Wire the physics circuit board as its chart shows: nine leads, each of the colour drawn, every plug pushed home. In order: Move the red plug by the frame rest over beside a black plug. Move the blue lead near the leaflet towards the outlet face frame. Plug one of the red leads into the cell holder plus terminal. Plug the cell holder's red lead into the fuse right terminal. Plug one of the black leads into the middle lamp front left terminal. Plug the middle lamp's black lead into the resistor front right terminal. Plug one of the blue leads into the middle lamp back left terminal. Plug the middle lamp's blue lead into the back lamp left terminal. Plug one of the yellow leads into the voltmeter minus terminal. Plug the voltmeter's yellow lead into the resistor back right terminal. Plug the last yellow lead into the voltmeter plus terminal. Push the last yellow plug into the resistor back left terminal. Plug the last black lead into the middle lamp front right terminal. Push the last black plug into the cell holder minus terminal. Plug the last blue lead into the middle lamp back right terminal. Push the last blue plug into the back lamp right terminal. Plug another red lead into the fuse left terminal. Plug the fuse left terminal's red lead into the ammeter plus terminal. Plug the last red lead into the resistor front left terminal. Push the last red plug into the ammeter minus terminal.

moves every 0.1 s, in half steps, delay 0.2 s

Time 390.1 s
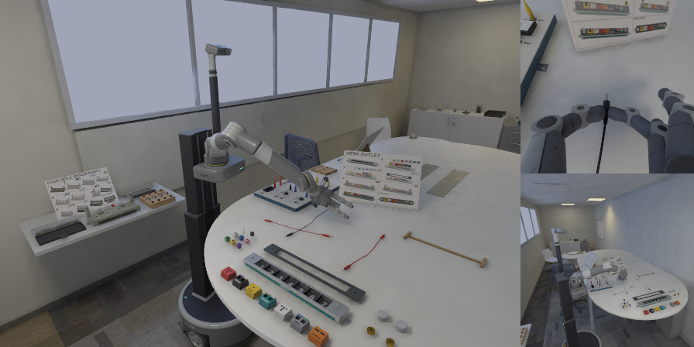C520 R588684619559570540564488424004t500484659i530594676m500511661r470594676e466585614

R468422479486500523500
R464412475486498525500e505424559
R457406468484498527500e503432558
R449406461481500528500e505438561
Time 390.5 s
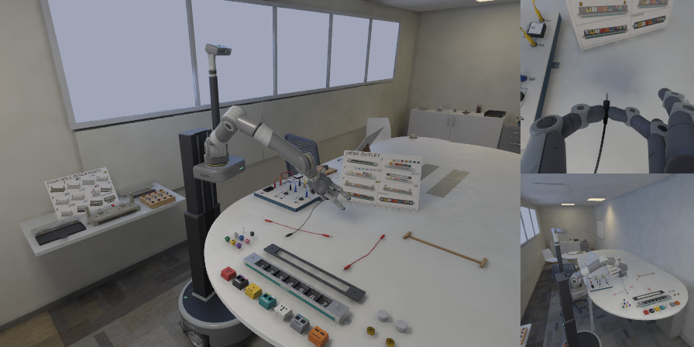C520 R581667614549581533565491425004t500484659i530594676m500511661r470594676e466568624

R445406461484500527500
R443408459488500523500
R442414455
R438418452502500502500
